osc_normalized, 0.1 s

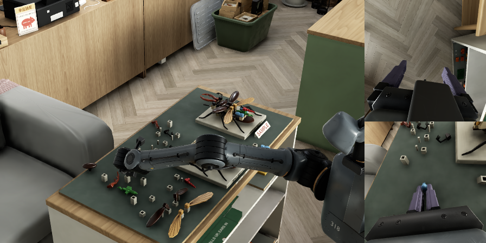R 374 -780 878, -54 -46 -71, -65 76 -1, 12. L 462 -37 707, 0 0 -100, 0 -100 0, 94. Base. Camera 1135 634 2110, -47 -70 -54, -84 55 2

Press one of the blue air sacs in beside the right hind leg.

[0.000, -0.001, 0.009, 0.000, 0.000, 0.000, 1.00, 0.000, 0.000, 0.000, 0.000, 0.000, 0.000, -1.00, 0.000, 0.000, 0.000]
